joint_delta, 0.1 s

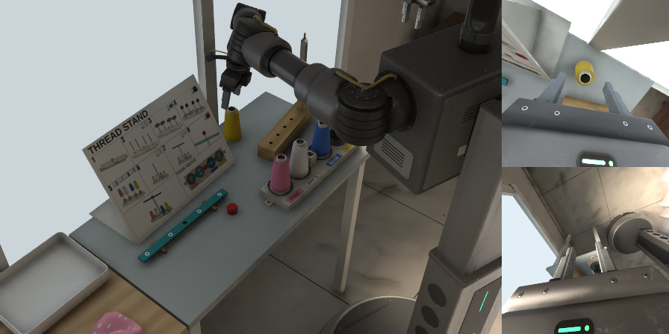R joints 120 37 -126 96 -70 21 -135, 550 -340 327, 0 0 -100, -99 -17 0, 38. L joints 88 9 -114 47 -68 4 -15, 694 216 158, 15 10 -98, 55 -83 0, 70. Torso joints 804. Camera -676 965 1309, 63 -38 -68, -51 -86 0

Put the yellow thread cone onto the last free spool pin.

L487487488450508522479500
